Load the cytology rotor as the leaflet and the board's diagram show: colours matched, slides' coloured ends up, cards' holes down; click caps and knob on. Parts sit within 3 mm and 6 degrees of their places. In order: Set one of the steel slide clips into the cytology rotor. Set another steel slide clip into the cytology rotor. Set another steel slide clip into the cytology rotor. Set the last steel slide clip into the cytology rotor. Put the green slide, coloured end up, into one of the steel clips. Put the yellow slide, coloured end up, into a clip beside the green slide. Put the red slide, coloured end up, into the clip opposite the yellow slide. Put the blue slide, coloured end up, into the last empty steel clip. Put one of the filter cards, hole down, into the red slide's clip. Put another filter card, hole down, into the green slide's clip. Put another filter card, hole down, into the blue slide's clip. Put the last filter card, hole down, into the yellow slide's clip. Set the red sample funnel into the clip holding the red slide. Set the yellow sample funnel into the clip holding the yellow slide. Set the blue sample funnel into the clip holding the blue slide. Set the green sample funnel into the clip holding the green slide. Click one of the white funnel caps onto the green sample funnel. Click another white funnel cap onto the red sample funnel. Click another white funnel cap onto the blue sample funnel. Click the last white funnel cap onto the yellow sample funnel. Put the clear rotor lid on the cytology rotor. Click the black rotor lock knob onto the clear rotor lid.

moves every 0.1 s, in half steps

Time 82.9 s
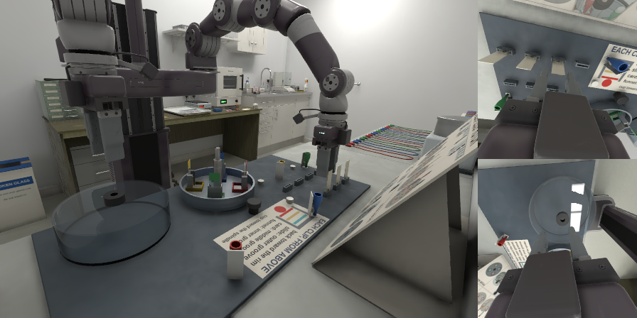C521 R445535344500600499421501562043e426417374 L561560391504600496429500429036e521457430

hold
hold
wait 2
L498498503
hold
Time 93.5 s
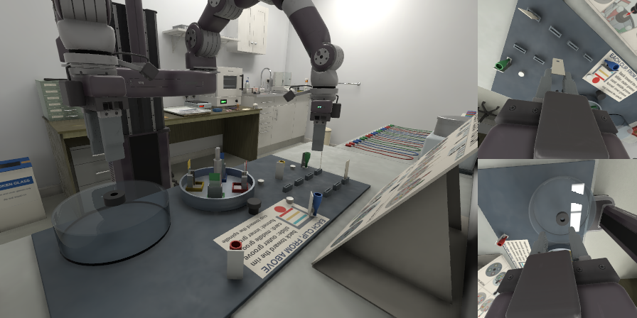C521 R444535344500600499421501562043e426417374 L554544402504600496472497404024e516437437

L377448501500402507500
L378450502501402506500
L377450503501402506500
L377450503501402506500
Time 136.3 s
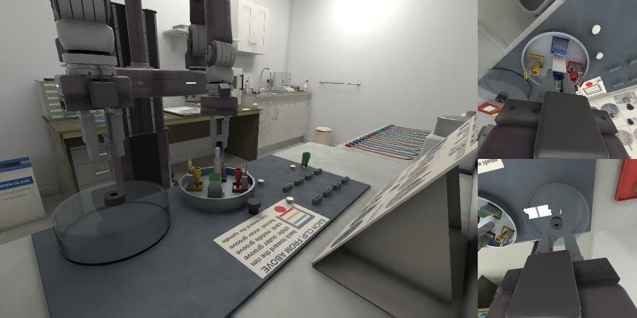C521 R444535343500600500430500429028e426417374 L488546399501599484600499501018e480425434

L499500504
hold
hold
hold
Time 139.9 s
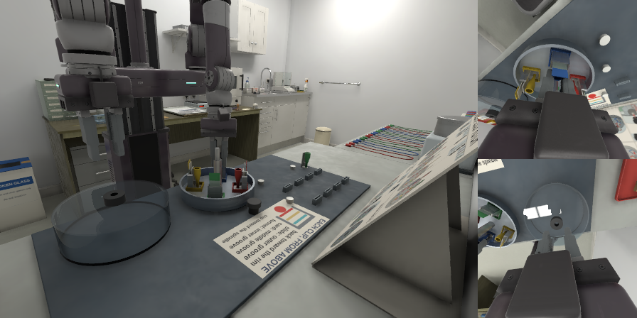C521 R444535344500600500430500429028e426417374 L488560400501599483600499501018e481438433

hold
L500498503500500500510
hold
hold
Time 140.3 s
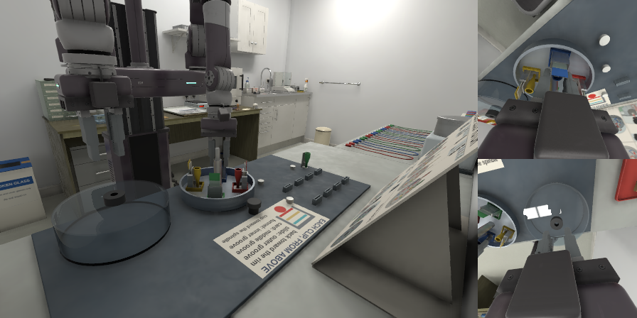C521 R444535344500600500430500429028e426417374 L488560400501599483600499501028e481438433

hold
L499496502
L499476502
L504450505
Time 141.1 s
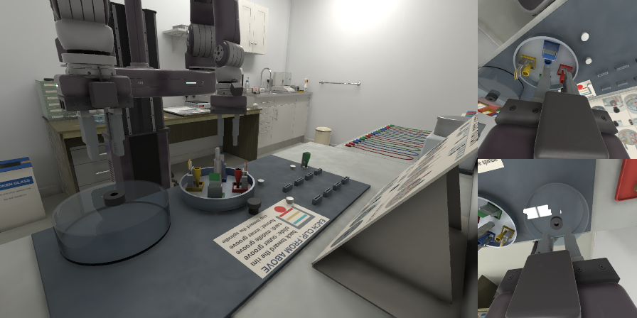C521 R444535344500600500430500429028e426417374 L496544404501599485599500510028e486423437

L605490556507468505500
L609504558508466503500
Re501500498 L606510558508466503500e567514526
L607510557508466503500
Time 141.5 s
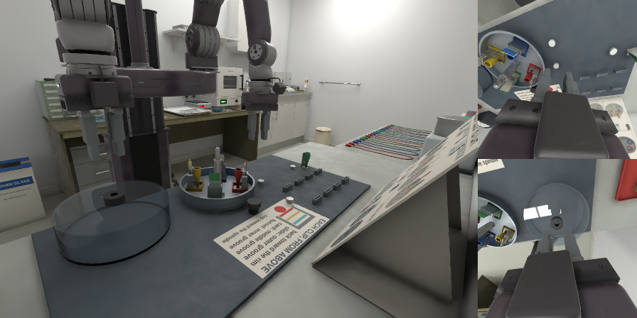C521 R445535344500600500430500429028e426417374 L519544415500599489594503533028e500423443

L606510558509466501500
L607508557507466500500
L607510557507466500500
L607512557507466500500
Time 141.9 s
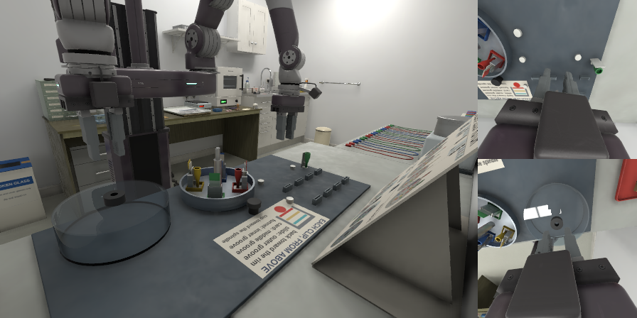C521 R444535344500600500430500429028e426417374 L541546426500600494583504555028e514428450

L605518556508466499500
L600528552508468499500
L576542542506476499500
L547548526504484498500
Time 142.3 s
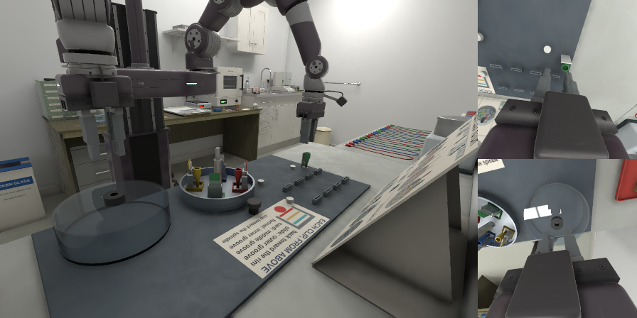C521 R445535344500600500430500429028e426417374 L561552437499600498570502572028e526437455

L522534513
hold
hold
hold
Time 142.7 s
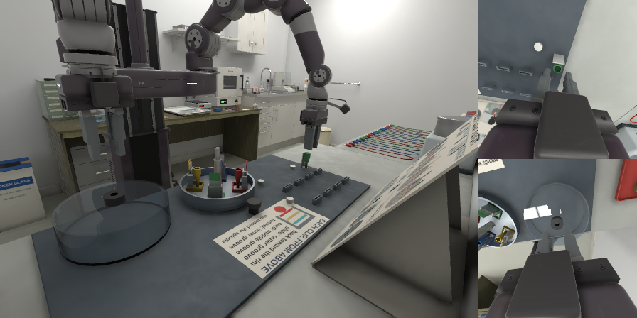C521 R445535344500600500430500429028e426417374 L564556438500600499567500574028e528442455

hold
hold
L500514503500498500500
L500528503
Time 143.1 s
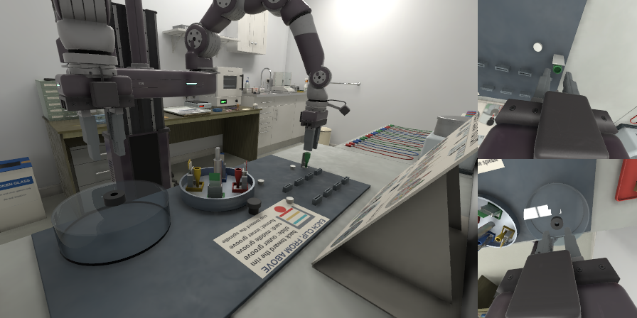C521 R445535344500600500430500429028e426417374 L564558439500600500567500575028e528442455

L499534502
L500530500498500499500
L499518502
hold
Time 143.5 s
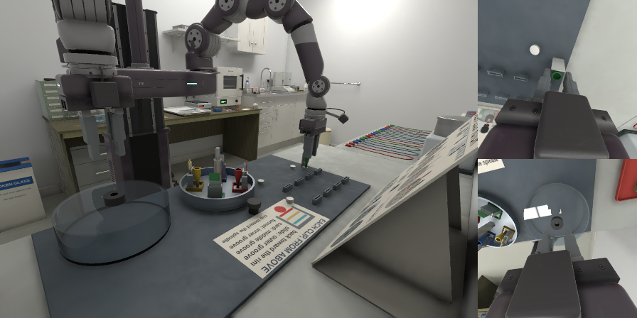C521 R445535344500600500430500429028e426417374 L565564439501600499566500575028e530448455

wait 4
L498498499
hold
hold
L497498500
hold
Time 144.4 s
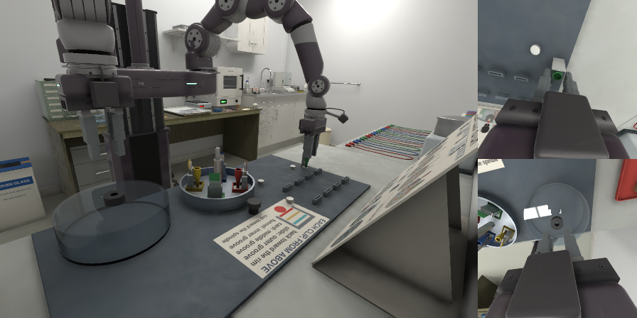C521 R445535344500600500430500429028e426417374 L564563438501600499566500575028e530448454

hold
L499498502501500498486
hold
hold
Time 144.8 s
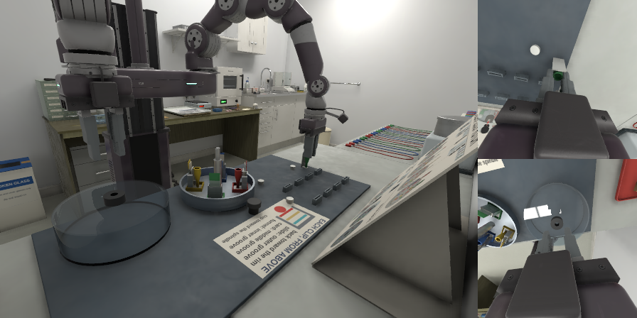C521 R445535344500600500430500429028e426417374 L564563438501600500566499575018e530447454

hold
L497484500500502500500
L494460498500506500500
L482442487500524500500
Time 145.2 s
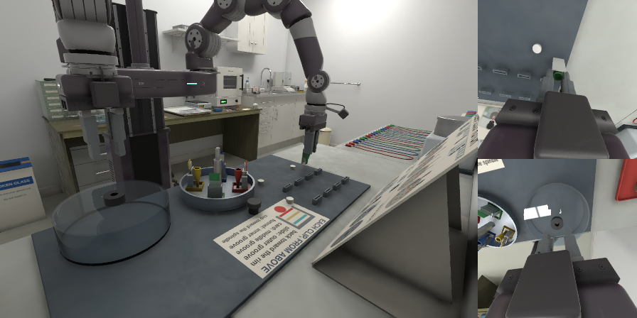C521 R445535344500600500430500429028e426417374 L564558438502600499569499572018e529444454

L463434473500552500500
L445440460502576501500
L438452453502590501500
L434466451500598503500
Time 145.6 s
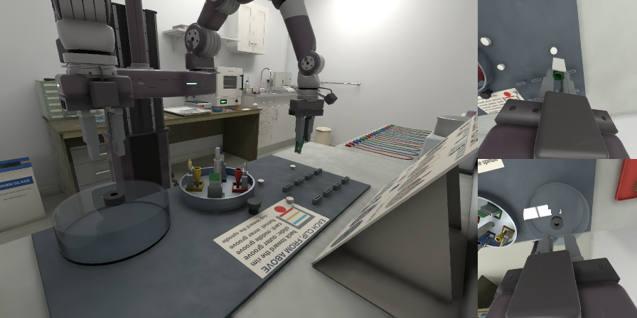C521 R444535344500600500430500429028e426417374 L553547429502600500597498524018e520433451

L433476450500600503500
L433482450499598502500
L433482450499598502500
L433482450500598500500
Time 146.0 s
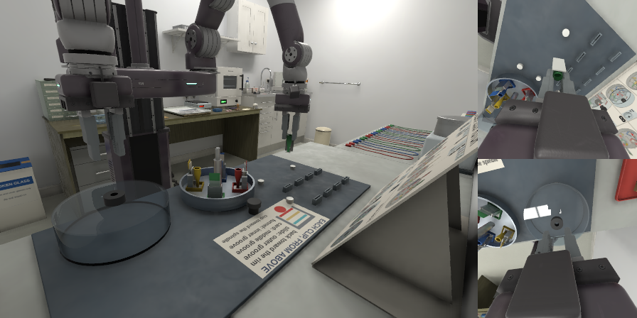C521 R445535344500600500430500429028e426417374 L539543418502600499589498454018e511428445

L434484451502598501500
L433484450500598503500
L433484450500598503500
L433484450499598502500
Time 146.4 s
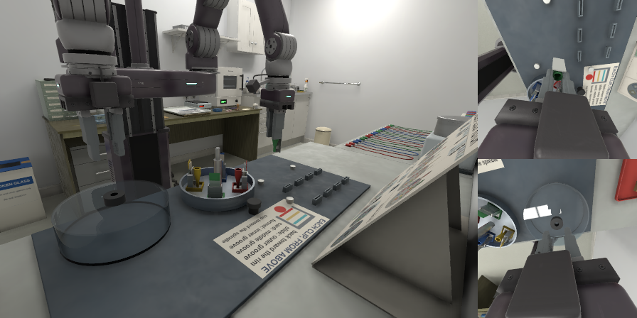C521 R444535344500600500430500429028e426417374 L525540407501600500537499407018e502425439

L434484451500598500500
L434484451500598500500
L433482450502598501500
L433482450500598503500
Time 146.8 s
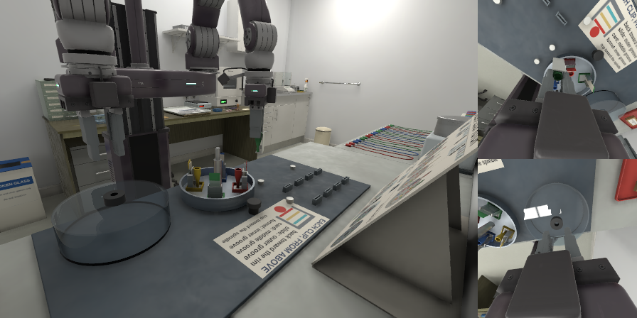C521 R444535344500600500430500429028e426417374 L511536396502600500467500406018e493423434

L434484451500598503500
L434488451500598500500
L434492451500598500500
L434504451502598501500
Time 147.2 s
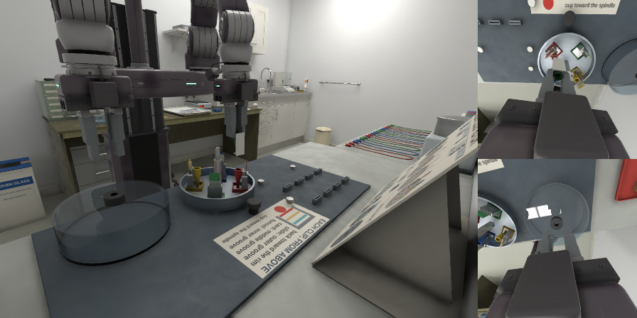C521 R444535344500600500430500429028e426417374 L497534386502600500413501451018e484423429

L436522449500596503500
L446544459499580502500
L466562476499552502500
L483556490499526502500
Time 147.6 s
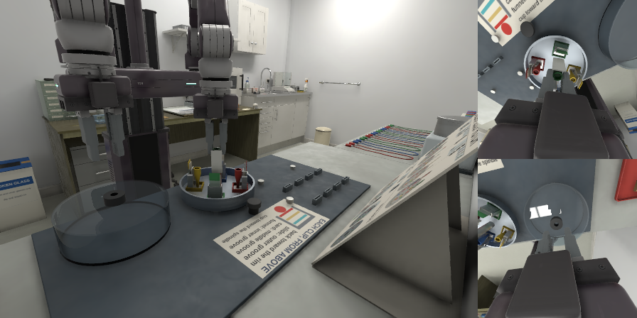C521 R444535343500600500430500429028e426417374 L488544378501600500400501498018e479431421

L493530500
L500506503498502499500
hold
hold
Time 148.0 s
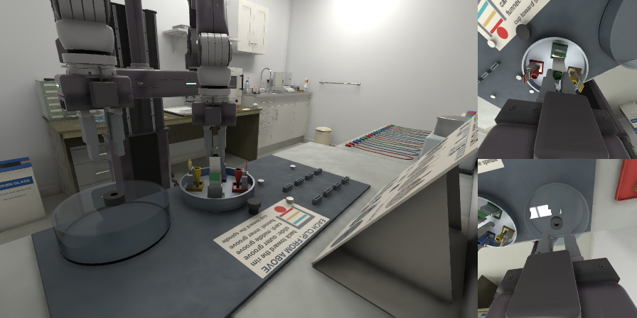C521 R444535344500600500430500429028e426417374 L488546378501600499400501500018e479434420

L499500502
L501504498
L502508494499500502500
L503512492
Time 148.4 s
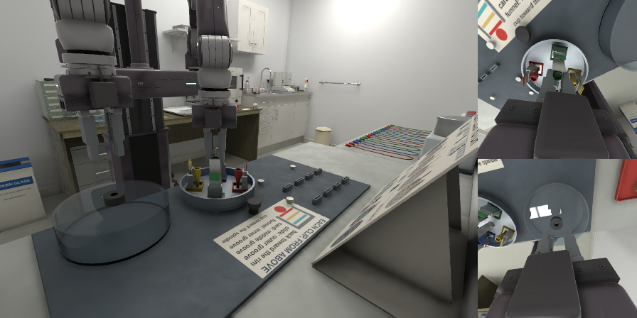C521 R444535343500600500430500429028e426417374 L488548376501600499400501500018e479435419

L501512496
L499512502
L498512503
L500510503
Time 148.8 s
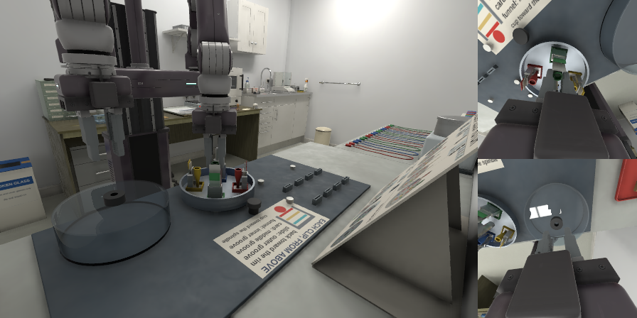C521 R444535343500600500430500429028e426417374 L488551376500600499400500500018e479438418

hold
hold
hold
hold
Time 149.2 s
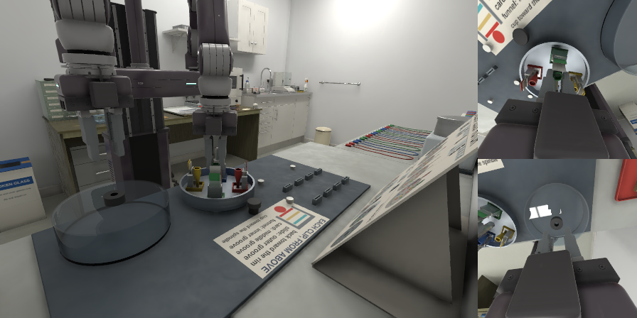C521 R444535343500600500430500429028e426417374 L488551376501600499400501500018e479438417

hold
hold
L500498503
hold
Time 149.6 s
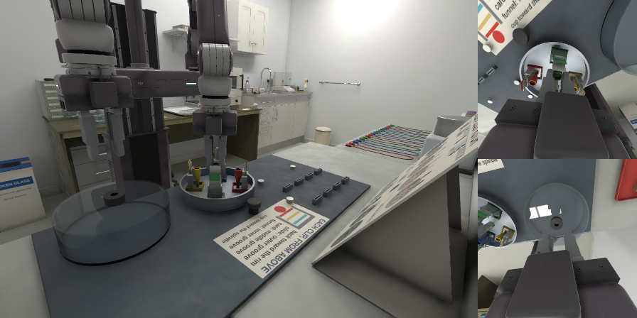C521 R444535343500600500430500429028e426417374 L488551376501600499400501500018e479438417

hold
L499510504
L499524504
L500532503
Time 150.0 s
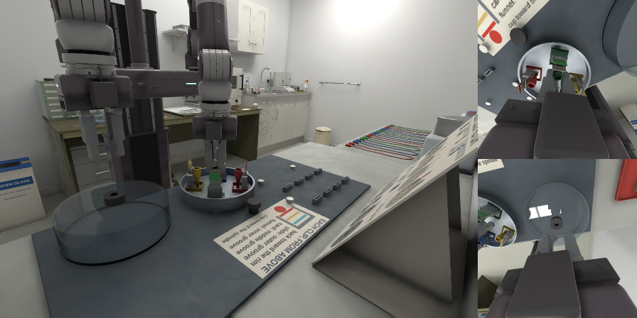C521 R444535344500600500430500429028e426417374 L488555376500600499400500500018e480440417

L500530503
L500524503
L500518503500500500500
hold
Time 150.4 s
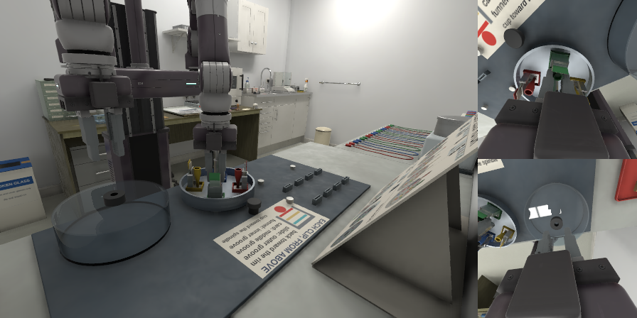C521 R444535343500600500430500429028e426417374 L488560376500600500400500500018e480445415

hold
hold
L500498503500500500510
hold
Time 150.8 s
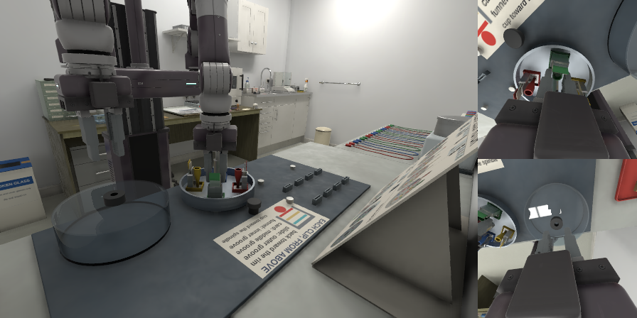C521 R444535343500600500430500429028e426417374 L488560376500600500400500500028e480445415

hold
hold
hold
L499482502
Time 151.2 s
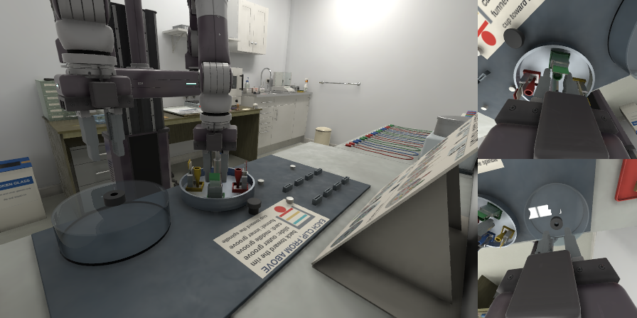C521 R444535343500600500430500429028e426417374 L488560376500600500400500500028e480445415

L500458503
L513434502500496500500
L535420503500490500500
L565442505500482500500
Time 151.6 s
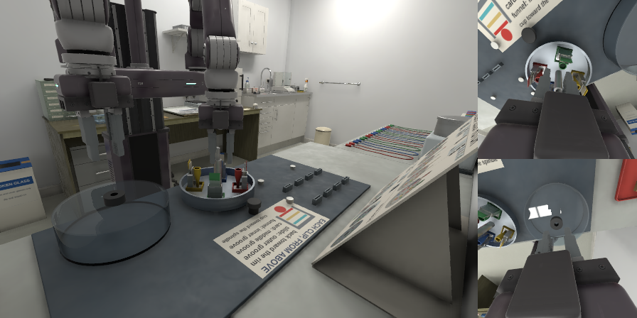C521 R444535344500600500430500429028e426417374 L493546376501600499400500495028e481436419

L597486505502474501503
L613528504502470501500
L613552504500468500500
L607560505498470499500
